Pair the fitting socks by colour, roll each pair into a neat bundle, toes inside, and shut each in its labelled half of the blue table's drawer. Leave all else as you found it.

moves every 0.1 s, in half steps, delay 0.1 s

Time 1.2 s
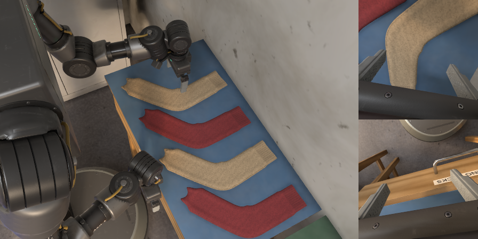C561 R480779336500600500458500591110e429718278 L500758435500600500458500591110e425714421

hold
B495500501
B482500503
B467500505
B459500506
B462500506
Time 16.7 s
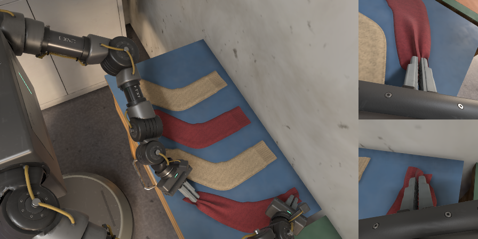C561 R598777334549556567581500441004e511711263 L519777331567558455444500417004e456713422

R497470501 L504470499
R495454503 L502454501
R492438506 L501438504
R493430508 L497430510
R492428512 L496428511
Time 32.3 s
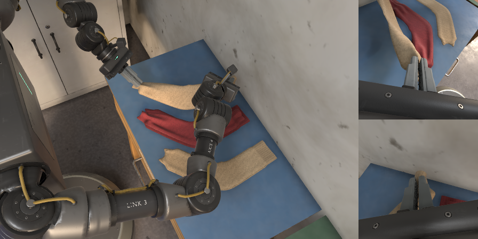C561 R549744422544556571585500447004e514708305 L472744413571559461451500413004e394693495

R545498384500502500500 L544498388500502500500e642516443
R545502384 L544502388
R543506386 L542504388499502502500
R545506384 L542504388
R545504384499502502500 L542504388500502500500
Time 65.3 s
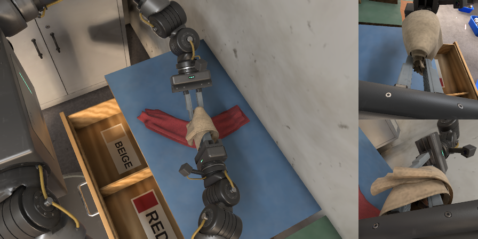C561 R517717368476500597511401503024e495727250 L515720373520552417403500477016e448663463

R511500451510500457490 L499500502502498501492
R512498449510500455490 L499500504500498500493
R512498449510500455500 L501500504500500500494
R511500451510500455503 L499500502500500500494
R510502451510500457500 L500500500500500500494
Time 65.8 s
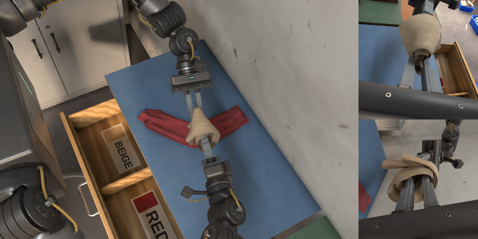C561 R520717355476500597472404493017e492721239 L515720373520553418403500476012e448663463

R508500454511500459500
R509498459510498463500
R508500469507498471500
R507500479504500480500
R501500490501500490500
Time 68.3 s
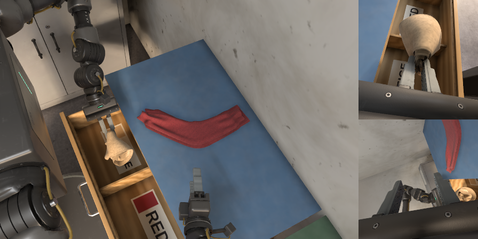C561 R513726331499524597513596477055e480692211 L446776379534567434411500454012e413705484

R489512482489482398500 L490610497507488504500
R487512481488482406500 L494592498505492504500
R488510484489484417500 L494576500
R491508489490488438500 L490558497
R494504494492490460500 L489546494500498500500
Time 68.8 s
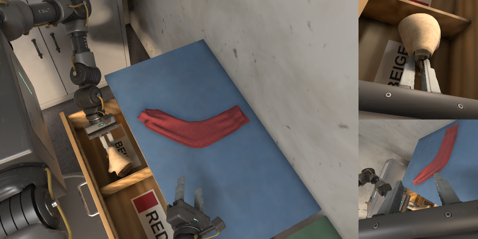C561 R510729327506530595580556477055e478685208 L444799379536571439414500449012e408721477

R499502497496494480500 L484536491e490526486
L478528489e491522489
R500500500 L476520488
L478514489
L483508493
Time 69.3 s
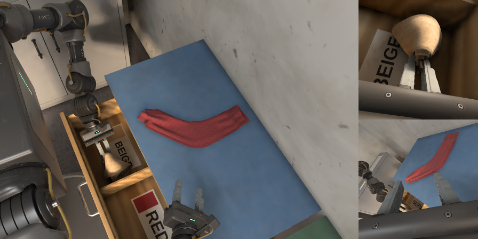C561 R510729327507531595585548478055e477684208 L439806376536571439414500449012e406727474

L489504494500500500540
L494502498500500500540
L498502499500500500540
L500500500500498500540
L500500500500498500527
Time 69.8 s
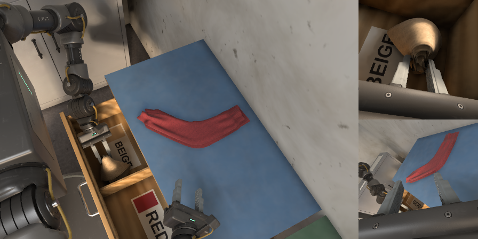C561 R510729327506531595585548478055e477684208 L437807375536571439414500449043e405728474

hold
hold
hold
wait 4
L500484500
L500466500
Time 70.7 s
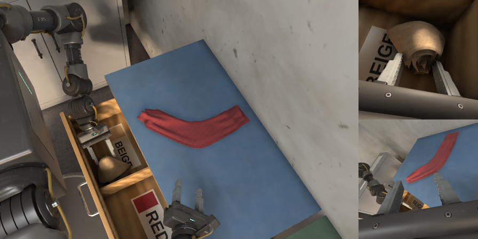C561 R510729327506531595585548478055e477684208 L437807375536571439414500448055e404728474

R499500502 L500438500
R495502509499500497524 L498416499
R487510527497500495500 L499398502e521446528
R480518548494502492500 L498394506498502499460e522438530
R470528572491502489500 L493402523494502498460e484442543
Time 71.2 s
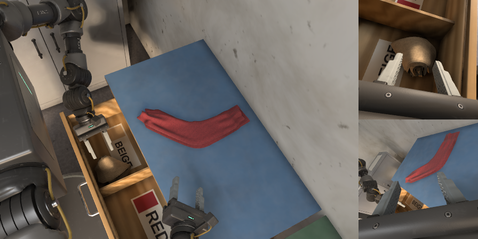C561 R509730329507532595586547478074e478687209 L437790375537571440414500448055e406720479

R463532589490500486500 L488418544491500495460e434450555
R457536602488500486500 L477434570484500491460e386444566
R456536606488500486500 L471446590477500486463e357432566
R456536604488500486500 L468454599473500485500
R457538602488500486500e527598614 L470456602471500485500
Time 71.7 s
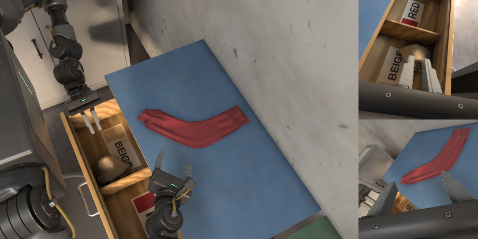C561 R498740355512539591591532474079e486721231 L432768391541559431414500449001e379700496

R458538600488502486500e517592619 L469458603469502484500
R459538600488502484500e502588625 L467460603470502482500
R456538604488500484500 L468462599472500483500
R457538602488500486500 L472466588475500486500
R459540600488502486500 L479474567480500489500
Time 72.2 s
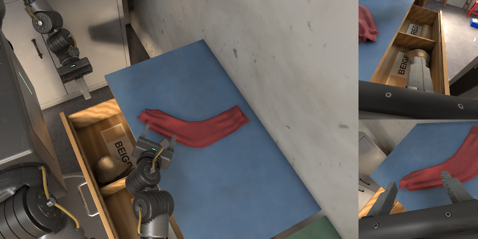C561 R486750382519546587594516471079e484744264 L423757417548534419414500449000e350685497

R465542596488502486500 L487484542487500494500
R473548584487500487500 L493494521
R484550568489500488500 L499498508
R495544547492500491500
R502534526496502494500
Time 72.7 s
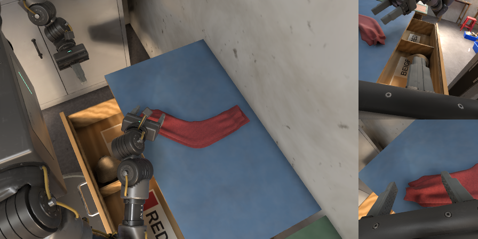C561 R479762404524552582595502470079e469757286 L421754425549526417414500449000e347683496

R505518510
hold
hold
hold
hold
R507506498
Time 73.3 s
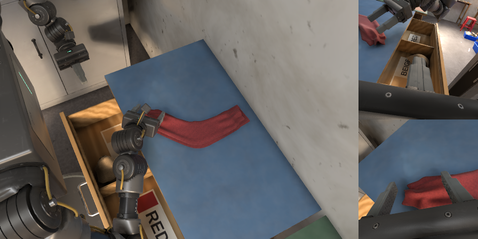C561 R479765406526553581595500469079e467757287 L421754425549526417414500449000e347683496

R512514495500498500500
R521526494
R525536493
R525538495
R521538494
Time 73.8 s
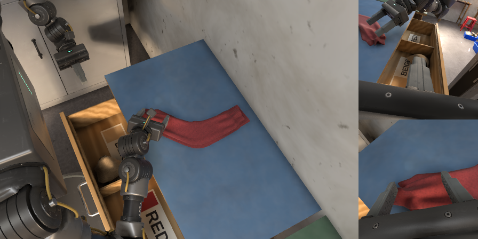C561 R484772405525553581595500470079e469756284 L421754425549526417414500449000e347683496

R514530496
R505524497
R501516498
R501512498
L500500500
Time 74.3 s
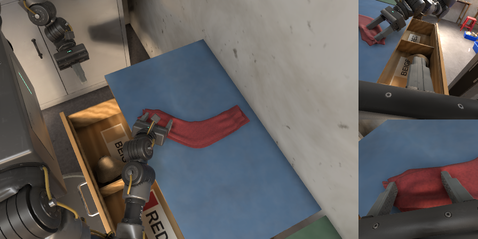C561 R486776405525552582595500470079e469756283 L421754425549526417414500449000e347683496

R501510498497500501490
R501510498497500501490
R501510498497500501490
hold
hold
R500510500496500501490
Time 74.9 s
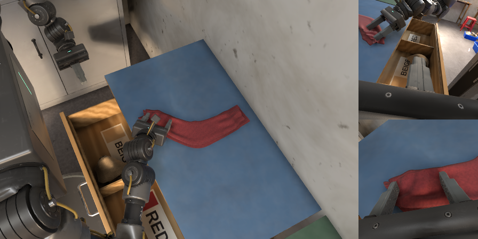C561 R486776404525552582596500470070e469756282 L421754425549526417414500449000e347683496

R500510500496500501490
R500510500497500501490
R501510498497500501490
R501510498497500501490
R501510498497500501490
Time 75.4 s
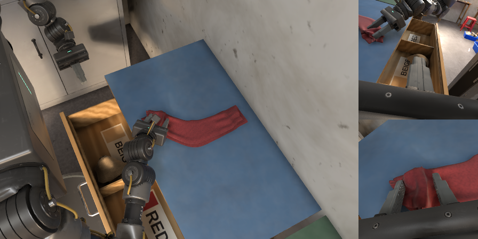C561 R486776405525552582596500471045e469756282 L421754425549526417414500449000e347683496

R500510500497500501490
R498510499496500501490
R498510499496500501490
R500510500497500501490
R501510498497500501490
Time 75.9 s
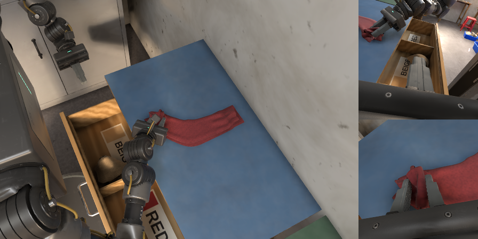C561 R486776405525552582596500471023e469756283 L421754425549526417414500449000e347683496

R501510498497500501490
R500510500497500501491
R500510500497500501493
R498510499496500501495
hold
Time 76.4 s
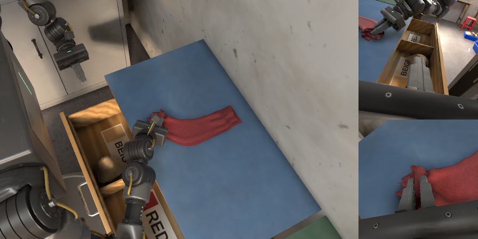C561 R486776405525552582596500471008e469756282 L421754425549526417414500449000e347683496

hold
R501508498
R503502499
R505492497
R510478495
R513466494
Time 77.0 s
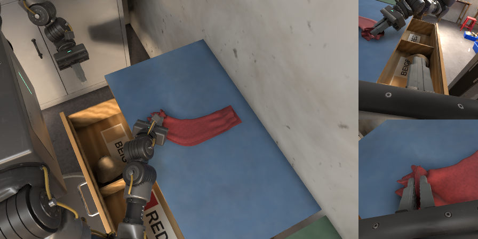C561 R487775404525553581596500471008e471756283 L421754425549526417414500449000e347683496

R510462495
R510466495
R508476496
R505488497
R502494501
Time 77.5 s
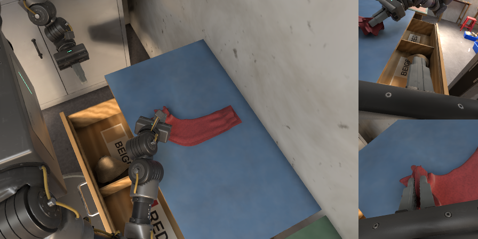C561 R489768403525553581596500471008e476753283 L421754425549526417414500449000e347683496

hold
hold
hold
hold
R505490497506498500500
R512478495513494498500
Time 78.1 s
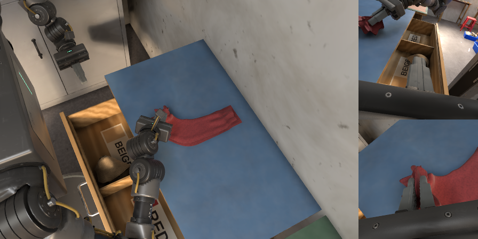C561 R490766403525552582596500471008e476753282 L421754425549526417414500449000e347683496

R524462491525490495500
R536448486534488492500
R543436484543484491500
R545428483547484492500
R542430482544484499500
